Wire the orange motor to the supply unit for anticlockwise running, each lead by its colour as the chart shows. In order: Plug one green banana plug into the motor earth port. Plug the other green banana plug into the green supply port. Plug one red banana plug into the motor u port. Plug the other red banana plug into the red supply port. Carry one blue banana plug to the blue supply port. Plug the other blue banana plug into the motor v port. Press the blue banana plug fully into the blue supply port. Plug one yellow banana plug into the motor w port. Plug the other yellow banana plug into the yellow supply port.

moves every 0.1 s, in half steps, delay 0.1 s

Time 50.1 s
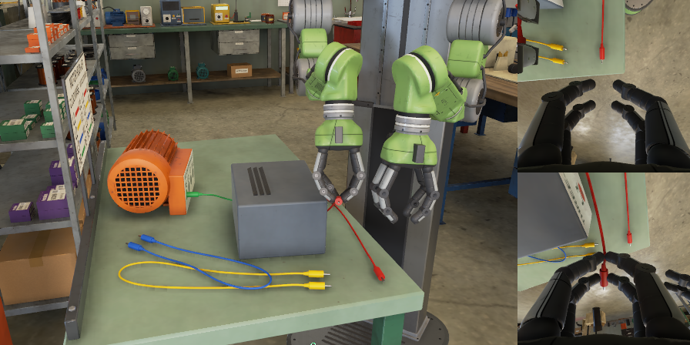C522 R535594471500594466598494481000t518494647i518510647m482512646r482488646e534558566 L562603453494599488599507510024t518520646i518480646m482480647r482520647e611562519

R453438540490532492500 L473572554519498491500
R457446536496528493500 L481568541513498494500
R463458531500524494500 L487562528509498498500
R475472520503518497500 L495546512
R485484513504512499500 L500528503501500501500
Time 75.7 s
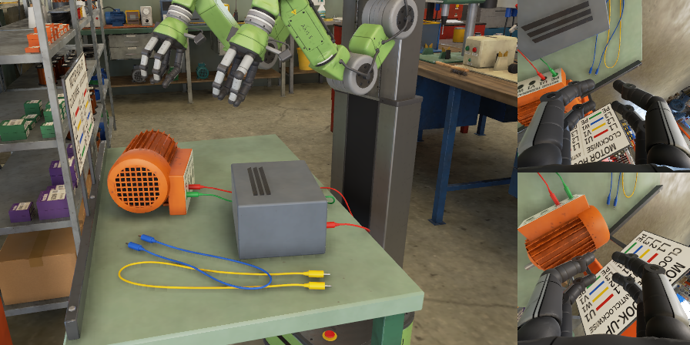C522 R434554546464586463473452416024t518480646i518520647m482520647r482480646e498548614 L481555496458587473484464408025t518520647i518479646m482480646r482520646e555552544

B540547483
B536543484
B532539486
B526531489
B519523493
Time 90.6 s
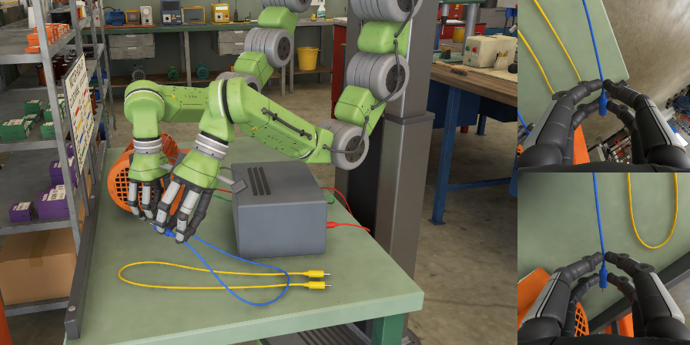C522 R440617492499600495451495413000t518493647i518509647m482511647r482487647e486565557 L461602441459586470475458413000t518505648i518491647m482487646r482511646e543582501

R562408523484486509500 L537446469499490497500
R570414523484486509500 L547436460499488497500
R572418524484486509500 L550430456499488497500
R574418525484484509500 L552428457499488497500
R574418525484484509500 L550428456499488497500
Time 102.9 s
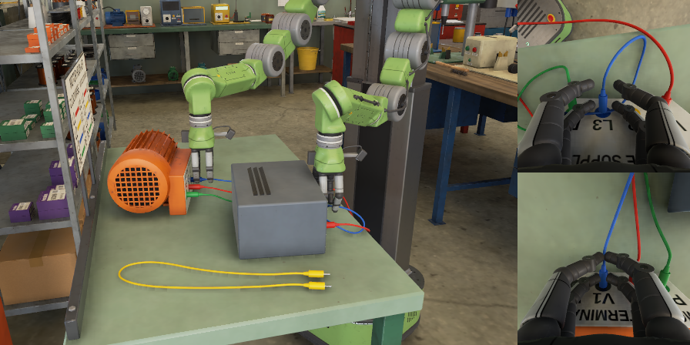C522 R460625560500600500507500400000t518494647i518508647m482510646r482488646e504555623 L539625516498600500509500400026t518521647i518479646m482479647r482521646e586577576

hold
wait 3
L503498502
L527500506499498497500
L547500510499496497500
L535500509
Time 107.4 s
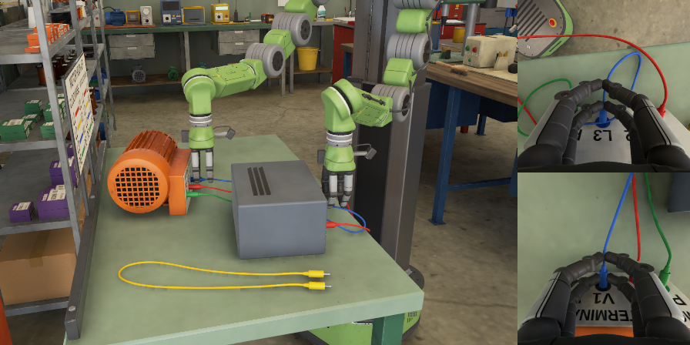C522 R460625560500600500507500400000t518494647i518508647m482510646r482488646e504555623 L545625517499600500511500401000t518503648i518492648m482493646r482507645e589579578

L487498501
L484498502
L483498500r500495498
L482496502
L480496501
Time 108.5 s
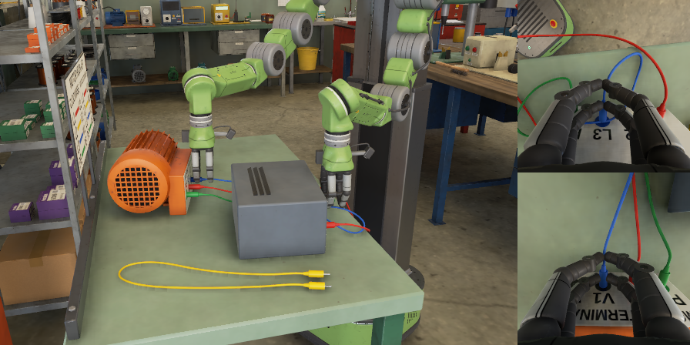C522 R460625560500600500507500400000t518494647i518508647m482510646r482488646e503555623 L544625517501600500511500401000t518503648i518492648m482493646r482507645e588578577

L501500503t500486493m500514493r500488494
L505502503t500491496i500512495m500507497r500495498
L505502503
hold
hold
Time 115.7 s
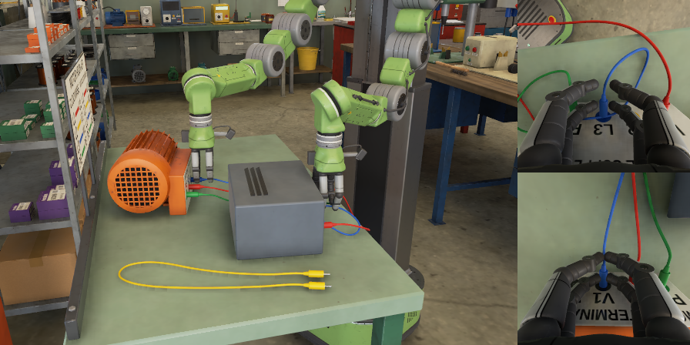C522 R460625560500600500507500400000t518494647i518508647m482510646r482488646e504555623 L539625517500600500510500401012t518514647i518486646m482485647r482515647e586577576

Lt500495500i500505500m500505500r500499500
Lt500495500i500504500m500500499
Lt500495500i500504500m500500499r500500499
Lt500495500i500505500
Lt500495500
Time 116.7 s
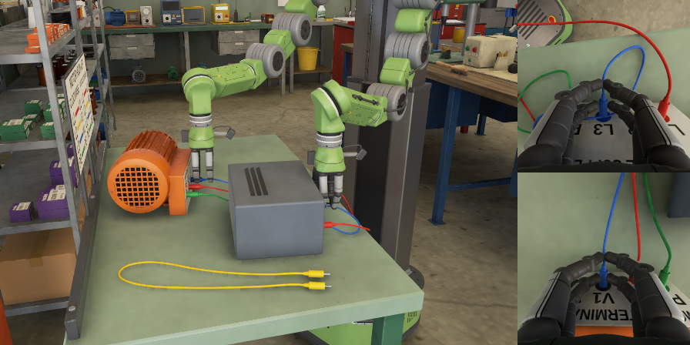C522 R460625560500600500507500400000t518494647i518508647m482510646r482488646e504555623 L539625516500600500510500400000t518505648i518492648m482486647r482514647e586577576

Lt500478488i500529482m500527487r500473487
L501500503t500468478i500543467m500540473r500461473
L505500503t500465474i500547460m500544467r500456467
L512502503m500544467
L517502504t500466474
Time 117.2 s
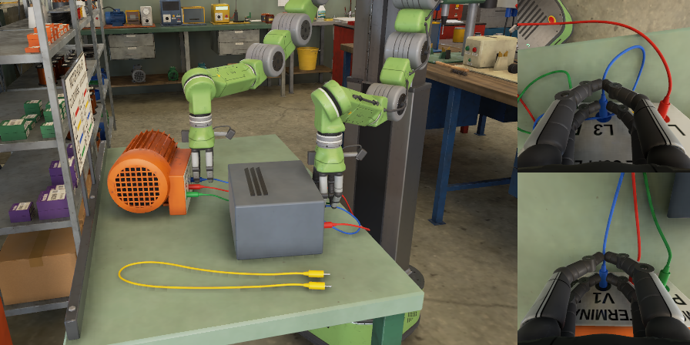C522 R460625560500600500507500400000t518494647i518508647m482510646r482488646e504555623 L539625517500600500510500400000t518502647i518493648m482489646r482511645e586578577

L519504503
L518502502
L515500503
L512498503
L514496505
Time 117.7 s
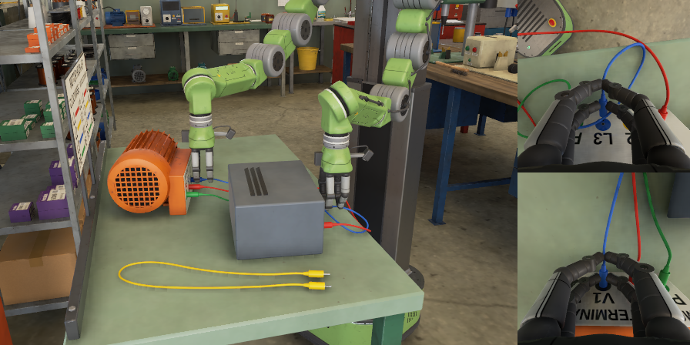C522 R460625560500600500507500400000t518494647i518508647m482510646r482488646e504555623 L544626517500600500510500401000t518502647i518493648m482489646r482510645e589579578

L517496504i500548460
L517496504
L517496504
L515498503
L509498504
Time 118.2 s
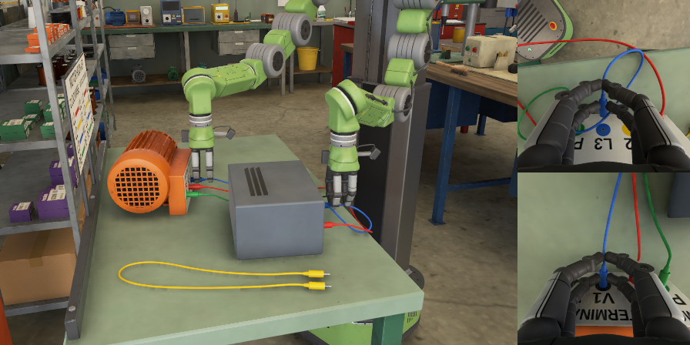C522 R460625560500600500507500400000t518494647i518508647m482510646r482488646e504555623 L548625518500600500510500401000t518502647i518493648m482489646r482510645e591579580

hold
L499498502
hold
hold
hold
L502498504500504500500t500471480i500542468m500538475r500463475
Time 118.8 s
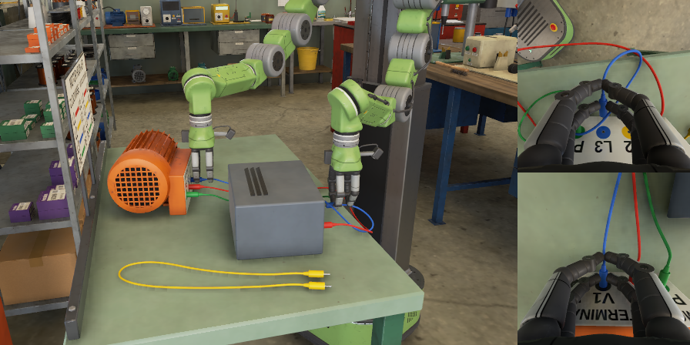C522 R460625560500600500507500400000t518494647i518508647m482510646r482488646e504555623 L549625518500600500510500401000t518502647i518493648m482489646r482510645e591579580

L505496503500508500500t500475483i500538474m500533480r500468480
L510492507500514500500t500477486i500534478m500529484r500472484
L513490509500520500500t500479488i500531481m500526486r500474486
L518488512500526500500t500481489i500529483m500524488r500476488
L520484513498532499500t500482490i500528484m500523488r500478489
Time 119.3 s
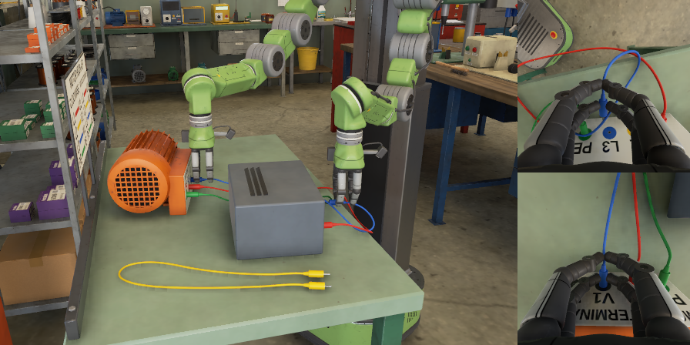C522 R460625560500600500507500400000t518494647i518508647m482510646r482488646e504555623 L551624519500600500497500400000t518502647i518493648m482488646r482511646e592579581

L522484515500534500500i500527485m500522489r500479489
L522484515500534500500t500483491i500526486m500521490r500480490
L522486515500532500500i500525486
L522486515501532498500t500484491m500520490
L518486512501528498500i500524487r500481491
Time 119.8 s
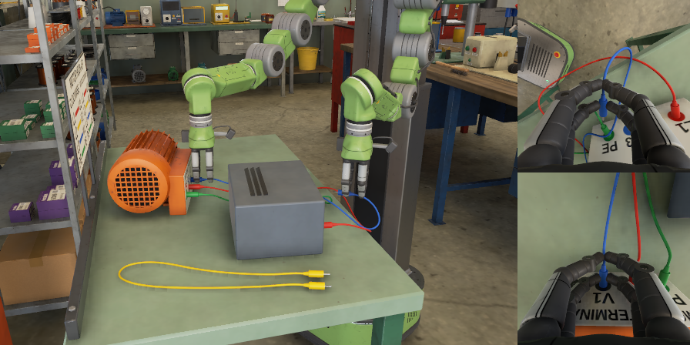C522 R460625560500600500507500400000t518494647i518508647m482510646r482488646e504555623 L558619523500600500464500407000t518503647i518493648m482488646r482511646e597578586

L515488510500524500500m500520491
L512492508500516500500
L507494504498510499500r500482491
L502498504
hold
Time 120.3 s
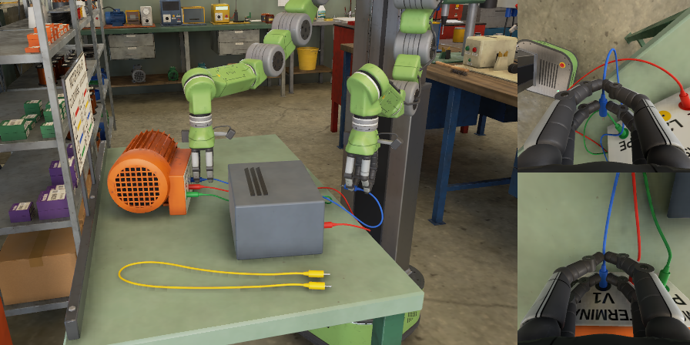C522 R460625560500600500507500400000t518494647i518508647m482510646r482488646e504555623 L561618524500600499451500413000t518503647i518493648m482488646r482511646e598577588

Lm500519491
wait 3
L500498500500494500500
L501496496500484500500t500484492
L502494489500468500500
L502492487500454500500
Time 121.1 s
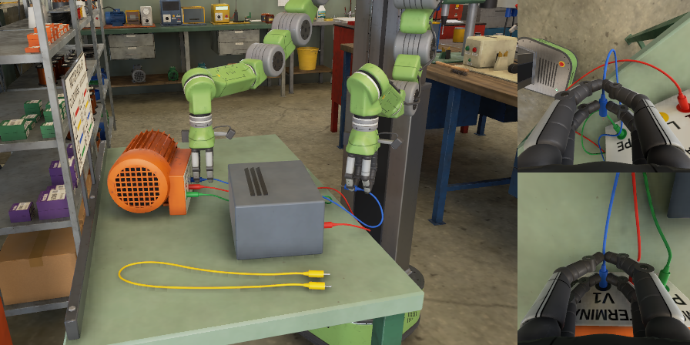C522 R460625560500600500507500400000t518494647i518508647m482510646r482488646e504555623 L561617524500600499456500410000t518503647i518493648m482488646r482511646e598577588

L502490482500442500500
L503488478500432500500
L502490475500428500500e490492476
L502488475500428500500e491488477
Re497496498 L504488476500428500500e495486479
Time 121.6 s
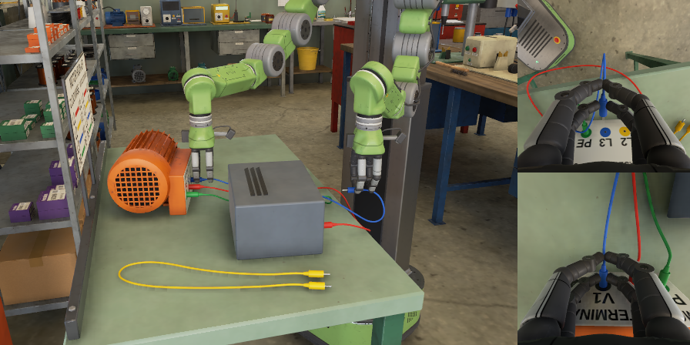C522 R460625560500600500507500400000t518494647i518508647m482510646r482488646e504554623 L562615517500600500517500402000t518503647i518493648m482488646r482511646e596576581

L503488478498430499500e492490480
L502490479498438499500e492496480
L501492484499448502500e494496484
L502494489499464502500e496494488
L502494494500478500500e496494492
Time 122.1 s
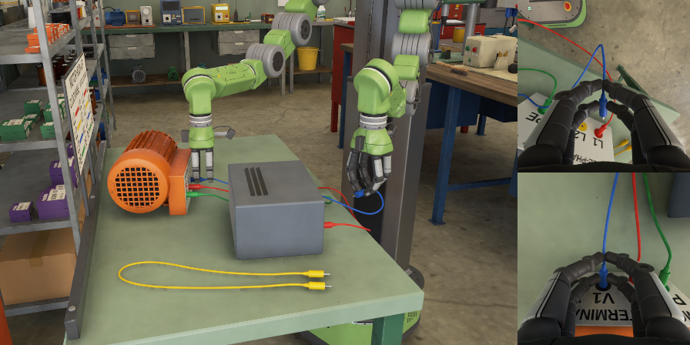C522 R460625560500600500507500400000t518494647i518508647m482510646r482488646e504555623 L563613511500600500568500427000t518503647i518493648m482488646r482511646e595574577

L500496500500490500500
hold
hold
L499498502
hold
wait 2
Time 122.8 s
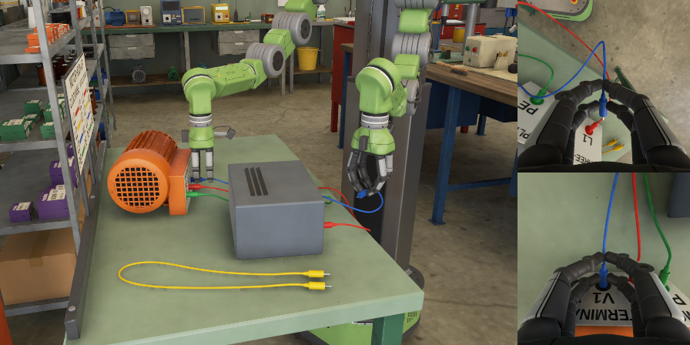C522 R460625560500600500507500400000t518494647i518508647m482510646r482488646e504555623 L563612510500600500573500431000t518503647i518493648m482488646r482511646e595574577

L495502504500502500500
L491506506500508500500
L484512509500518500500
L478516511500526500500
L472522513498534499500
L468524515498536499500
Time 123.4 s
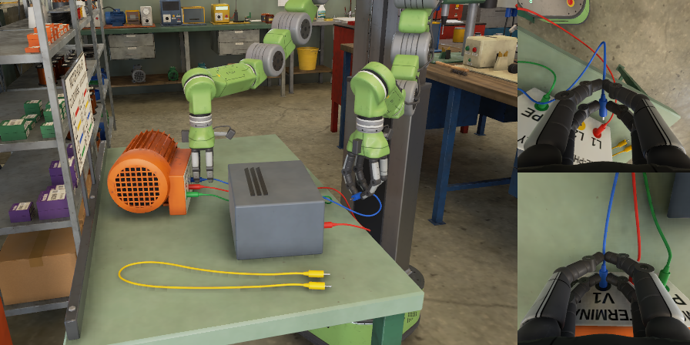C522 R460625560500600500507500400000t518494647i518508647m482510646r482488646e504555623 L560615511500600500564500423000t518503647i518493648m482488646r482511646e594575577

L468524515500538500500
L467524514499538502500
L468522515499538502500
L471518514500538500500
L474512514500534500500
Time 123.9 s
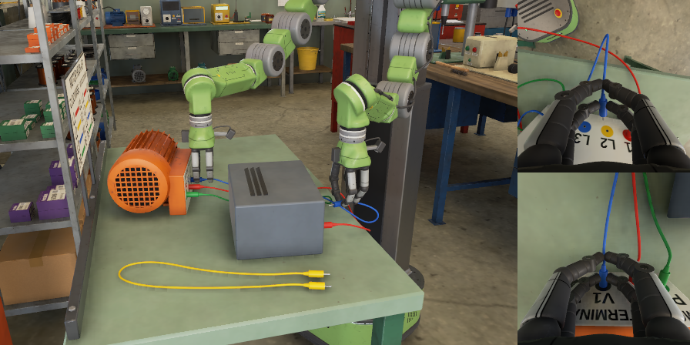C522 R460625560500600500507500400000t518494647i518508647m482510646r482488646e504555623 L551622515500600500533500406000t518503647i518493648m482488646r482511646e591576579

L477508513499530502500
L483506510499522502500
L490504508500512500500
hold
hold
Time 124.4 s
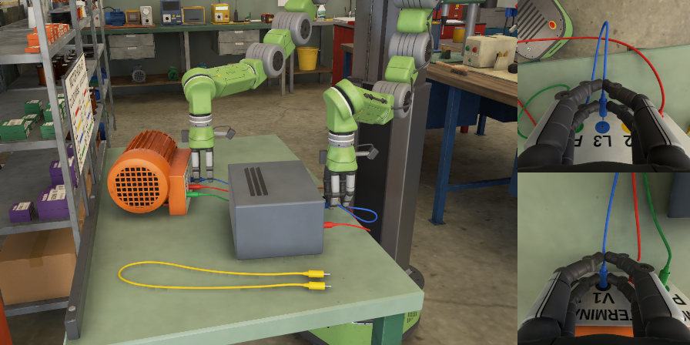C522 R460625560500600500507500400000t518494647i518508647m482510646r482488646e504555623 L546625517500600500509500400000t518503647i518493648m482488646r482511646e590576579

L499498502500500500500
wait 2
L494498501
L489498502
L487498501
L487500501
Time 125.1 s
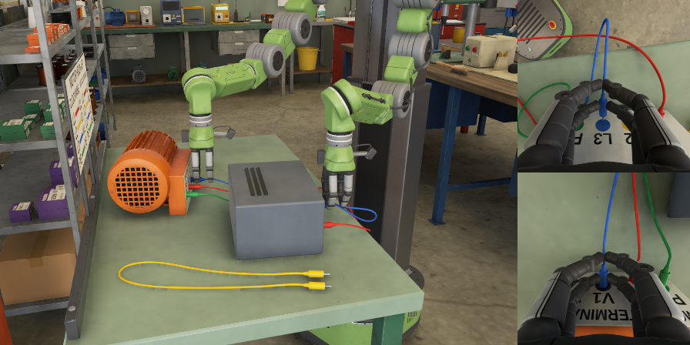C522 R460625560500600500507500400000t518494647i518508647m482510646r482488646e504555623 L544625517500600500509500400000t518503647i518493648m482488646r482511646e589576578

L487498501
L487498501
L487498501
L488498499
L493498500
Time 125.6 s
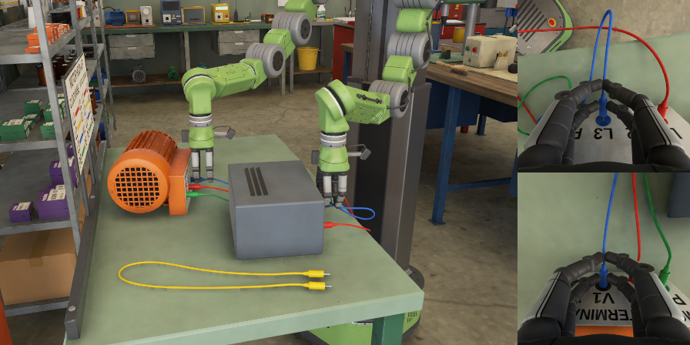C522 R460625560500600500507500400000t518494647i518508647m482510646r482488646e504555623 L541625517500600500509500400000t518503647i518493648m482488646r482511646e587575577

hold
Rt500527483i500461473m500463476r500536477
Rt500523486i500466478m500468481r500531482
Rt500519490i500471484m500474486r500525487 L496498502t500481489i500528484m500524488r500478489
Ri500471483r500526486 L492498502t500472481i500539472m500536477r500466478
Rt500520489i500470482m500472484r500527485 L487496501t500469478i500543466m500540472r500461473
Rt500521488i500468481m500471483r500529484 L486496500i500544466m500540472
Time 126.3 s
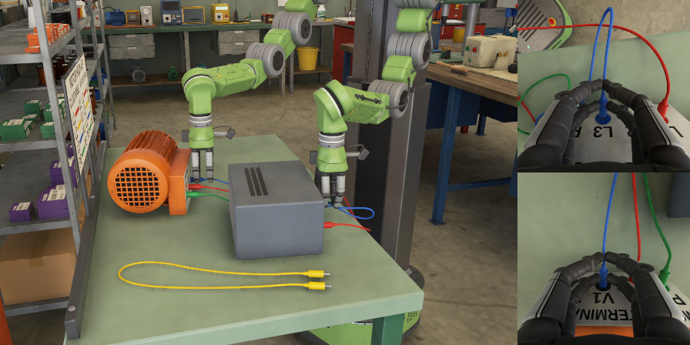C522 R460625560500600500507500400000t518493647i518508647m482510646r482488646e504555623 L540625516500600500509500400000t518502647i518493648m482488646r482510645e586575576

Rt500522487i500467480m500470482 L483496500
Rt500523487i500466479m500469482r500531483 L480496501
Rt500524486i500465478m500468481r500532482 L480496501
Ri500464477m500467480r500533481
Rt500525485m500466479r500533480 L487494501
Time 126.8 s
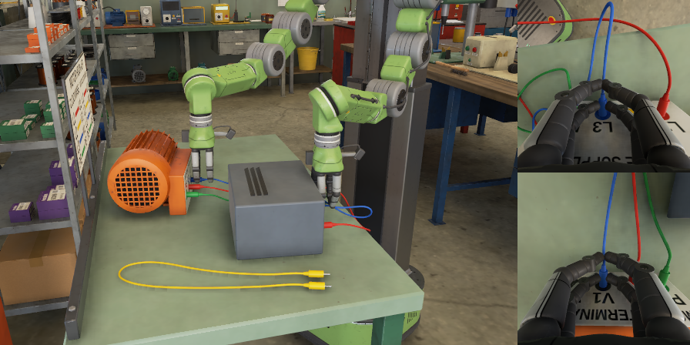C522 R460625560499600500508500400000t518493647i518508647m482510646r482488646e504555623 L538625516501600500509500400000t519502647i518493648m482488646r482510645e585574576

Rt500521489i500469482m500472484r500528485 L492496502
Rt500517492i500475487m500478489r500522490 L496498502
Rt500515492i500477488m500480490r500519491 L497498501
Rt500516492i500476487m500478489r500521490 L496500502
Rt500517491i500475486m500477488r500522489 L496500502
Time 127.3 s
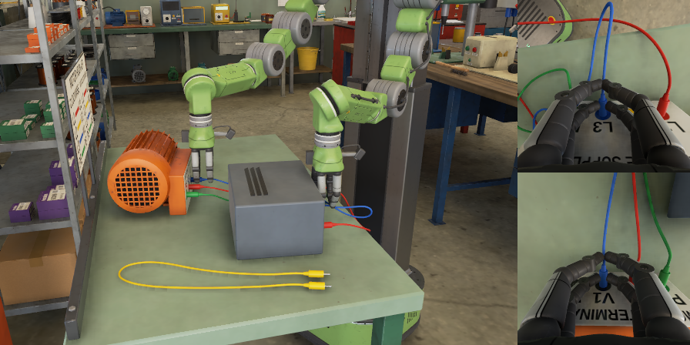C522 R460625560500600500507500400000t518493647i518508647m482511647r482488646e503555623 L538625516500600500509500400000t519502647i518493648m482488646r482510645e585575576

Rt500518491i500473486m500476488r500523489
Rt500518490i500472485m500474487r500525488
Rt500519490i500471484m500473486r500526487
Ri500471483 Li500543467m500540473r500463474
Rt500512493i500480489m500481490r500519491 Lt500480486i500533478m500531482r500472483
Rt500498497i500497496m500497497r500504497 Lt500501496i500508493m500510495r500492496
Rt500488500i500510499m500508500r500494500 Lt500516500i500490499m500494500r500508501
Rt500487500i500513499m500510500r500492500 Lt500517500i500485499m500492500r500511501
Rt500488501i500514501m500510501r500492501 Lt500516501i500483501m500491500r500511501
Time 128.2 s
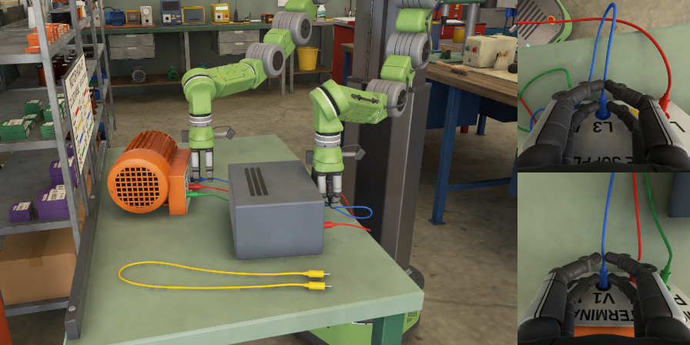C522 R459625560500600500507500400009t518487646i518511646m482514646r482485646e504555623 L538625516500600500509500400003t519510646i518491645m482485646r482513645e585575576

R501500503t500496501i500507501m500505501r500495501 Lt500507501i500490501m500494501r500507501
Ri500502500m500501500r500499500 Lt500501501i500497501m500498501r500502501
R505496503t500501500i500499500 L505494503t500499500r500499500
R509486504 L508486503i500502500m500501500
R511472505 L511472502500502500500m500501500r500499500
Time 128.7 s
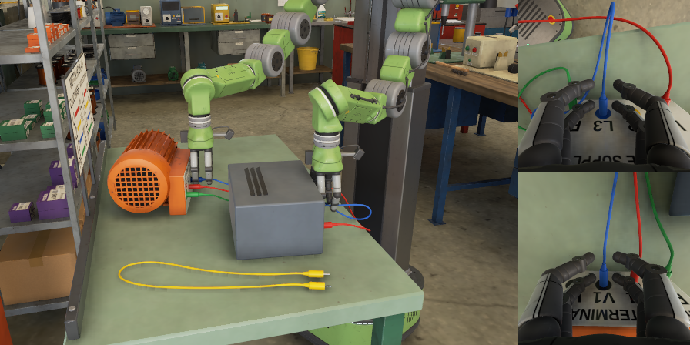C522 R460624560500600500507500400025t518480647i518520646m482520646r482480646e504555624 L538624516500600500509500400025t519520647i518479647m482479647r482521647e585574576

R512448503497494501500 L513448502499510502500i500501500
R517426504496484502500 L514426505496520502500
R515406503491466506500 L508410506492540504500
R513402502489450509500 L500406507490558508500
R520422499485434514500 L489428509487572508500
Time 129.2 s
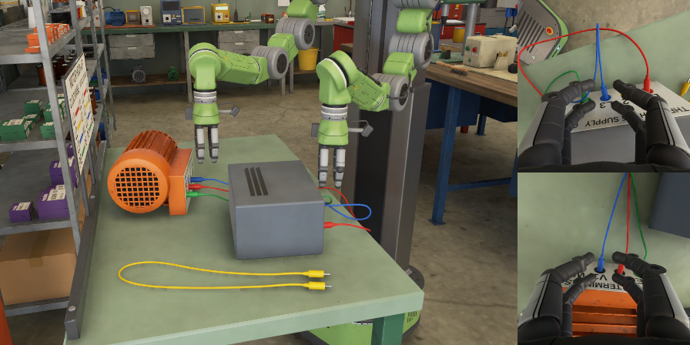C522 R463607560497600494526495403024t518480647i518520646m482520646r482480646e507557627 L540607516496600496486495401025t519520646i518480647m482480647r482520647e587571577

R528448495485426519500 L479456513484578506500
R532460492487422523500 L475470512481580504500
R532462492488424525500 L475472512479578503500
R532464492490424529500 L475472512477578502500
R533464494491426530500 L475474515476578500500
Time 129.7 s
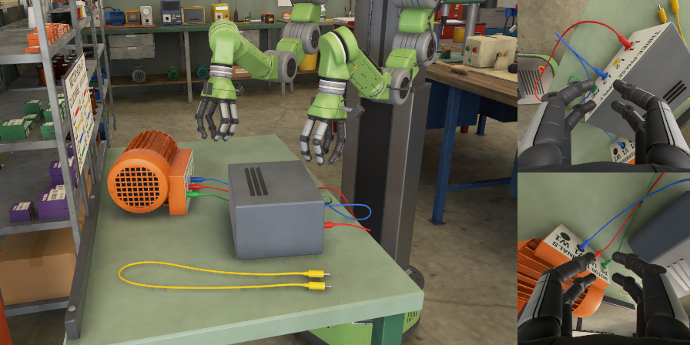C522 R471592557486595474586499449024t518480647i518520646m482520646r482480646e516563635 L533595519484598485421478443024t519520646i518480647m482480647r482520647e588567582

R532462495492428533500 L475472515474578499500
R531464494493428536500e514510515 L477472513472576498500e508494517
R529468493494436537500 L477472513471576497500
R525472495496446534500 L475474512467574495500
R519480496498460525500 L475474512466574494500
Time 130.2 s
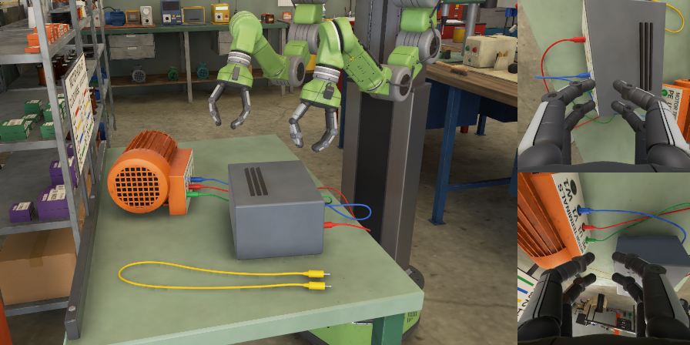C522 R479583555478587457596528508024t518480647i518520646m482520646r482480646e523567641 L526587522473593474404476517024t519520646i518480647m482480647r482520647e590566587

R511486498497476515500 L477474513465572491500
R504494501500490507500 L479476513467564492500
L481476511470556491500
L487484508478540493500
R502498501498500499500 L492490504486524495500
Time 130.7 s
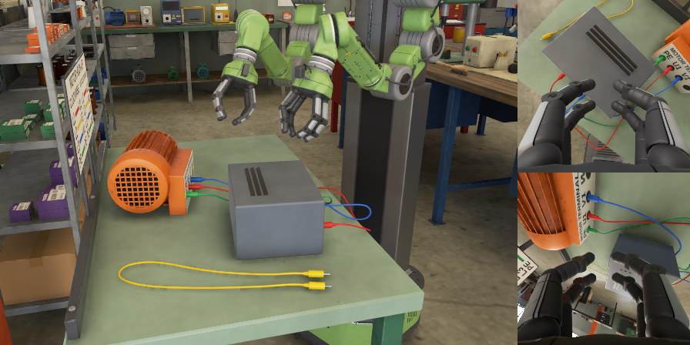C522 R480581554476586454592535518024t518480647i518520646m482520646r482480646e524568642 L520581524464587467428496569024t519520646i518480647m482480647r482520647e592566590

L498496503493510500500
hold
L501498503500500500500
hold
R501500503 L502498501
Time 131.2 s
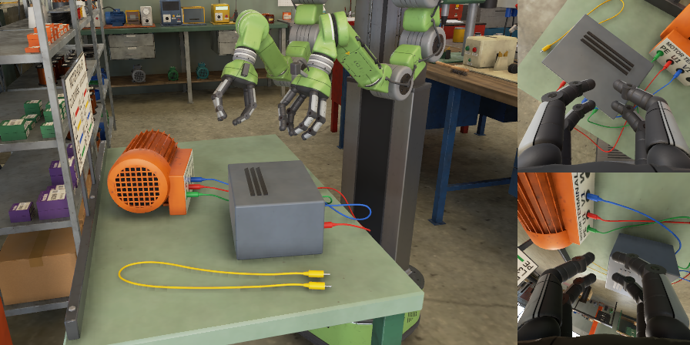C522 R480581554477585453592535518024t518480647i518520646m482520646r482480646e524568642 L519581524463586466431499572024t519520646i518480647m482480647r482520647e592566590

hold
B501504499
B502510497
B504517495
B505524493
B507531491
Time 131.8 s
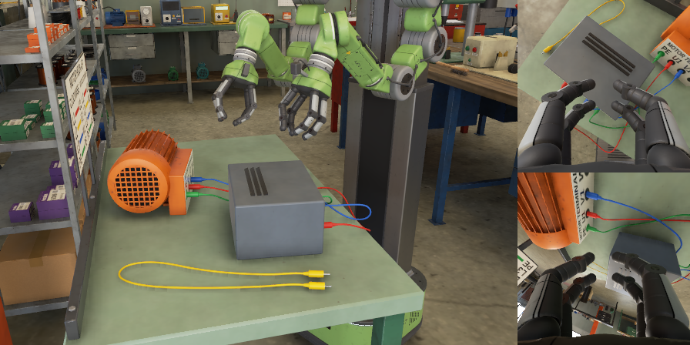C522 R481581552476585453592535517024t518480647i518520646m482520646r482480646e527568637 L520581521462586466432499573024t519520646i518480647m482480647r482520647e594566584

B509538489
B510543488
B511548487
B512552485
B513556484
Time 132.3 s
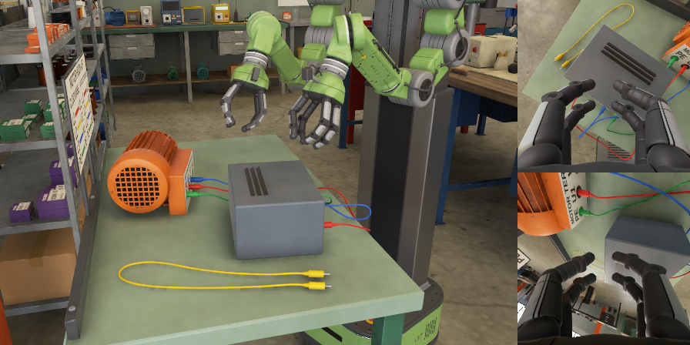C522 R487581537474585455593535513024t518480647i518520646m482520646r482480646e536568623 L525581505461586468435499576024t519520646i518480647m482480647r482520647e601566568

B514559483
B515562482
B515563482
B516565481
B516565481
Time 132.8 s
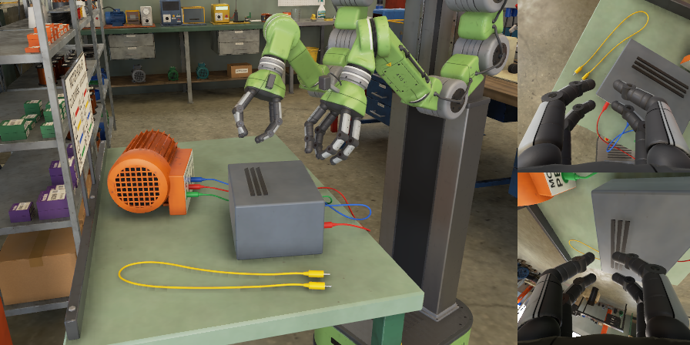C522 R496581512471585457594535506024t518480647i518520646m482520646r482480646e552568591 L532581477459586471440499580024t519520646i518480647m482480647r482520647e613566531

B515564482
B514561483
B514559483
B514557484
B513553484
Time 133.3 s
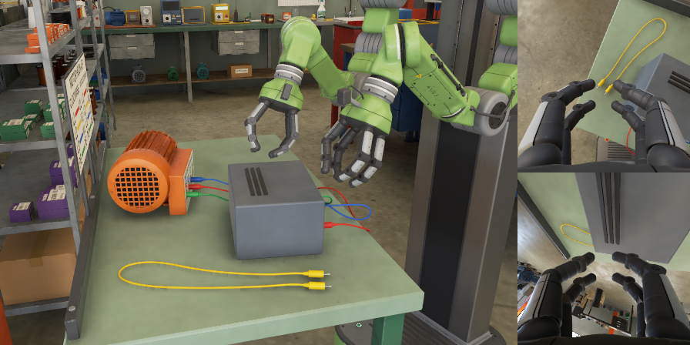C522 R502582490469585459594535501024t518480647i518520646m482520646r482480646e562568569 L536581453457586473445499584024t519520646i518480647m482480647r482520647e619566505

B511548486
B509543488
B508537489
B507531491
B506525493
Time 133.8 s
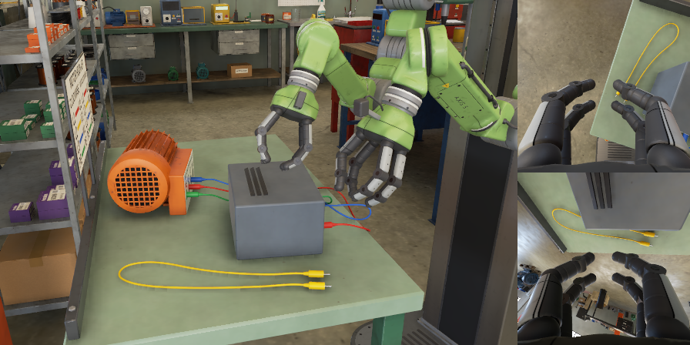C522 R507581472466585460594535496024t518480647i518520646m482520646r482480646e570568548 L539581433456586476450498586024t519520646i518480647m482480647r482520647e624566481

B505518495
B503510497
hold
hold
hold
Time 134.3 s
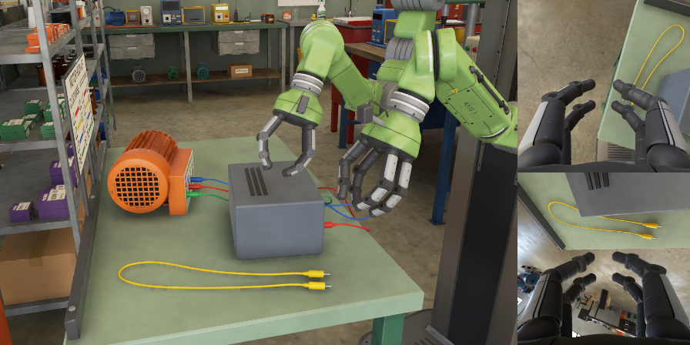C522 R508581465466585461594535494024t518480647i518520646m482520646r482480646e573568541 L539581426455586476451499587024t519520646i518480647m482480647r482520647e625566473

hold
hold
hold
R505504498504494501500
R507512498510484501500
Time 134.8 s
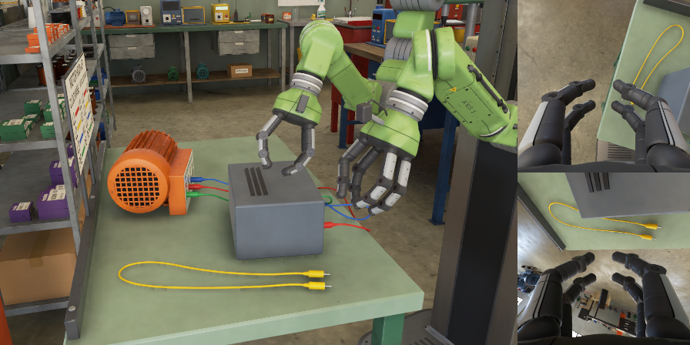C522 R508581466466585461594535494024t518480647i518520646m482520646r482480646e572568541 L539581427455586476451499587024t519520646i518480647m482480647r482520647e625566473

R510524495520472503500
R514534490528458506500
R517544487534444506500
R520552486537436505500
R523554483535432502500
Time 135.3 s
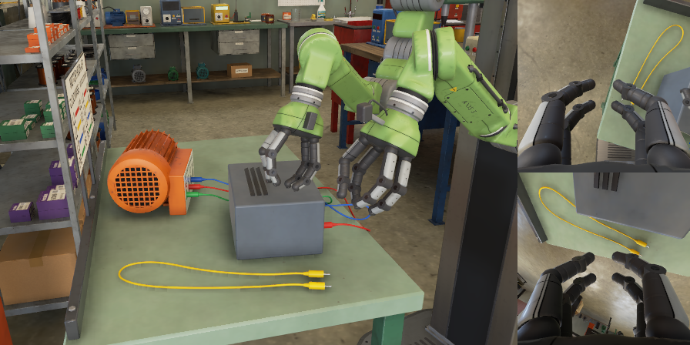C522 R511590464474592470588536531024t518480647i518520646m482520646r482480646e571565537 L539581427455586476451499587024t519520646i518480647m482480647r482520647e625566473

R523554483534432499500
R522552485531430496500
R522554485530428494500
R520554486527428490500
R520554486523432489500
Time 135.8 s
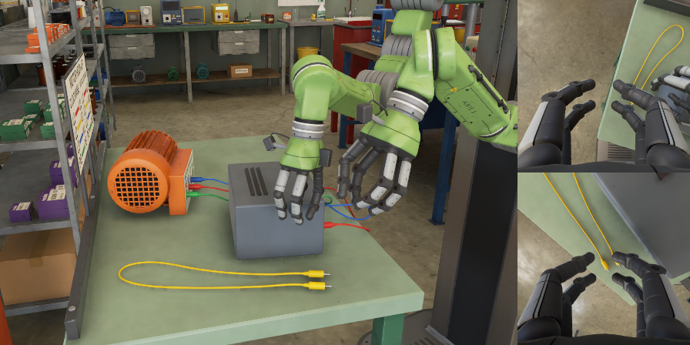C522 R517605460490599488548515587024t518480647i518520646m482520646r482480646e568559528 L539581427455586476451499587024t519520646i518480647m482480647r482520647e625566473

R517558489516446491500
R511558493509464493500
R507546498503482497500
R504528501500494500500
R501512503
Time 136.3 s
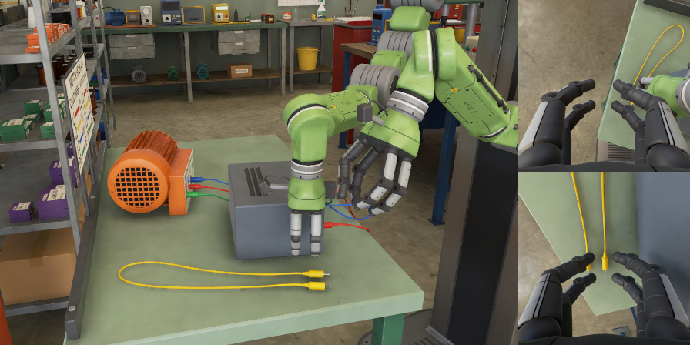C522 R521620457500600501507499600024t518480647i518520646m482520646r482480646e565555521 L539581427455586476451499587024t519520646i518480647m482480647r482520647e625566473

hold
hold
hold
R501506504
R501518504
R501532504
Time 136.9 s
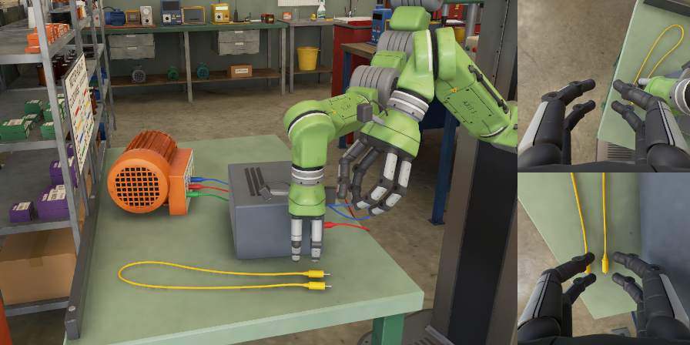C522 R521623457500600500507500600024t518480647i518520646m482520646r482480646e565556521 L539581427455586476451499587024t519520646i518480647m482480647r482520647e625566473

R501542504
R501542504
R501536504
R501528504
R501518503t500503500i500498500m500498500r500502500
